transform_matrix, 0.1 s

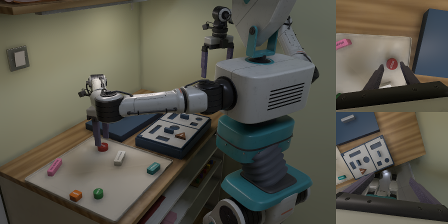R 367 -61 1094, 0 0 -100, 0 -100 0, 128. L 448 471 853, 0 0 -100, 66 -75 0, 60. Base. Camera -666 833 1523, 77 -48 -42, -52 -85 2
right matrix: 1.000 -0.001 0.000 0.367 -0.001 -1.000 0.001 -0.061 0.000 -0.001 -1.000 1.094; gripper: 0.128
left matrix: 0.748 0.664 -0.003 0.448 0.664 -0.748 0.002 0.471 -0.001 -0.004 -1.000 0.853; gripper: 0.060
base: 0.000 0.000 0.000

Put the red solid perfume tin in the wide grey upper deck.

left matrix: 0.742 0.670 -0.004 0.447 0.670 -0.742 0.002 0.470 -0.001 -0.004 -1.000 0.845
